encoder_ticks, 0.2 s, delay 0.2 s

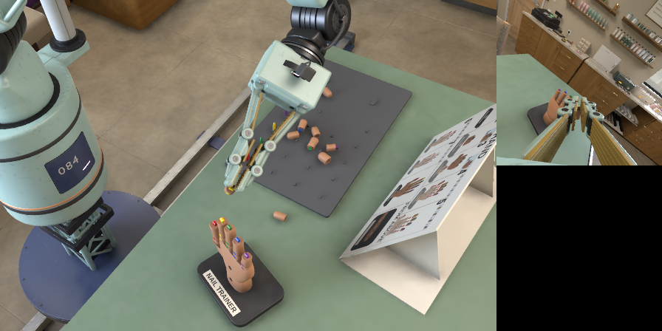R joints -30 42 118 -56 77 132, 623 26 244, 4 -92 -40, -86 -23 45, 7. Torso joints 121. Base. Camera 972 -414 968, -37 51 -78, 84 55 -5
1706,2521,3392,1405,2922,3553,7,121,0,0,2048

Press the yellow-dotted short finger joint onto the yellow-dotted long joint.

1730,2593,3325,1430,3058,3693,0,121,0,0,2048
